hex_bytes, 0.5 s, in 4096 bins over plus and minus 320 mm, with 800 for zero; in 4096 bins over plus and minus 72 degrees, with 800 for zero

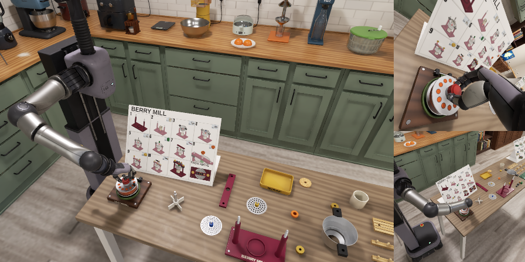R -302 828 690, -1 100 -1, 81 1 59, 21, tips 16 24 104, 18 58 105, 3 57 104, -8 34 52. Base. Camera 921, -1 64 77, 100 1 0

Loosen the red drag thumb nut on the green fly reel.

7FB8077FF7FA7F1178EB17E67BE82E80982781A80482781A8008077E7800800800
